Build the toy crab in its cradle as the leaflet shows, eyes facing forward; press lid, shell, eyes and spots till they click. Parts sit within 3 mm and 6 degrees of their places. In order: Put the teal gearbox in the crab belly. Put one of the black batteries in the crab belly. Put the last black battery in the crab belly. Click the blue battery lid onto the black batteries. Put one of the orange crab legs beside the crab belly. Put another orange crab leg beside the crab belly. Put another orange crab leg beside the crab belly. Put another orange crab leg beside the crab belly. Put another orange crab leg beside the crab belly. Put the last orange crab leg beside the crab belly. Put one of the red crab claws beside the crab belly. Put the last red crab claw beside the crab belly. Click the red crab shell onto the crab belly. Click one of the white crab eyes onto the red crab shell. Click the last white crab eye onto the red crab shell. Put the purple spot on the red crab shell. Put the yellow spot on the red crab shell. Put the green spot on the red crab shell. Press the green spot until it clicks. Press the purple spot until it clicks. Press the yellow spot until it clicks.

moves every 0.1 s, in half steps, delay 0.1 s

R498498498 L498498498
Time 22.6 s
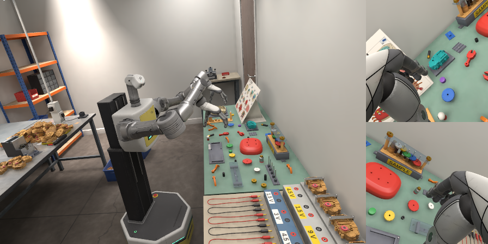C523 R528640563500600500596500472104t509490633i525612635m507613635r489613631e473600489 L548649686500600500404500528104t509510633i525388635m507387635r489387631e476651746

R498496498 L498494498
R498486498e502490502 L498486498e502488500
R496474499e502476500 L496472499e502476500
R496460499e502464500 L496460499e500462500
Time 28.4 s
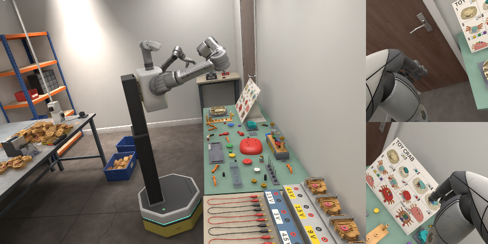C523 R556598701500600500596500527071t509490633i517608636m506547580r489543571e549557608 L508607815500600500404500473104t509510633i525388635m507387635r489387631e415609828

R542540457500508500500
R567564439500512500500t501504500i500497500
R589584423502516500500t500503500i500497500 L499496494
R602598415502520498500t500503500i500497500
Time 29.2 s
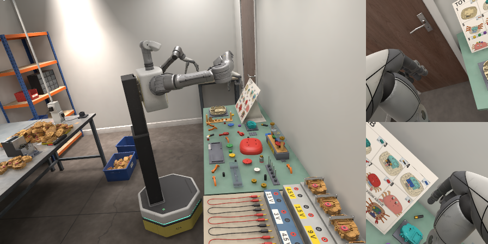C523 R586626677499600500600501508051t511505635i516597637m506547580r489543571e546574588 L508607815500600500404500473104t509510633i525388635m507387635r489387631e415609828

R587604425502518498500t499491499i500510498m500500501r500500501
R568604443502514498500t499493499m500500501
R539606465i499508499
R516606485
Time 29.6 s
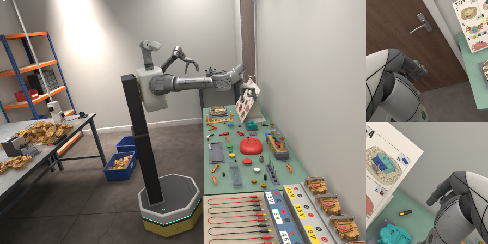C523 R606651661499600500600501495055t511503634i517600635m507547580r489543571e545588583 L508607815500600500404500473104t509510633i525388635m507387635r489387631e415609828

R503604495
R500602500
R498592500500502498500
R498578498
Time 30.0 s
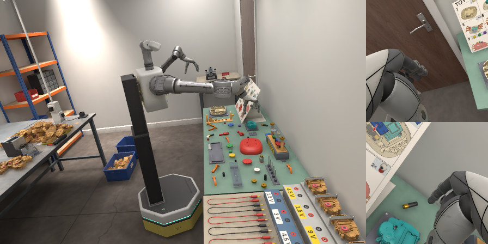C523 R607670660499600500600501495057t510501634i516601635m507547580r489543571e545596584 L508607815500600500404500473104t509510633i525388635m507387635r489387631e415609828

R498550498
R498526498
R498508498
R498502498
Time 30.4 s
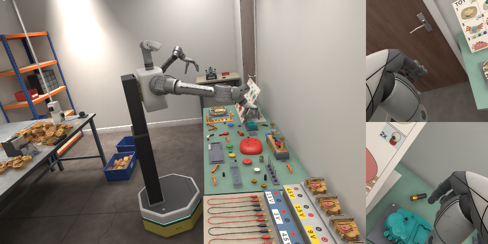C523 R607683660500600500600500494057t510501634i516601635m507547580r489543571e545602587 L508607815500600500404500473104t509510633i525388635m507387635r489387631e415609828

hold
hold
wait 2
R498496498
R497496496
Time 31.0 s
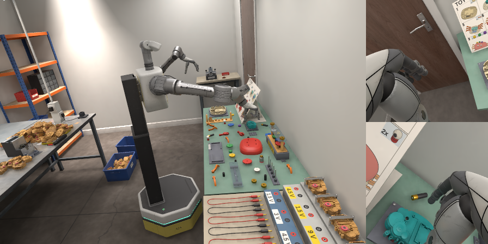C523 R607683660500600500600500494057t510501634i516601635m507547580r489543571e545603587 L508607815500600500404500473104t509510633i525388635m507387635r489387631e415609828

R497496496
hold
hold
R498504498t500501500i500498500
R497512496t501505500i500495500
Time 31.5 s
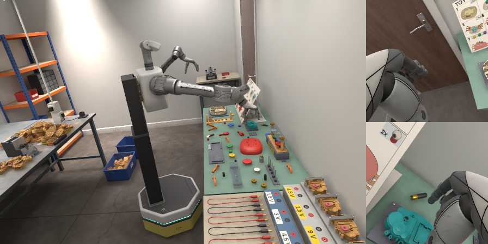C523 R607682660500600500600500494057t510501634i516601635m507547580r489543571e545602586 L508607815500600500404500473104t509510633i525388635m507387635r489387631e415609828

R499522496502502500500i500495500
R499526496t501505500i500495500
R500530498t501505500i500495500
R498530498i500494500
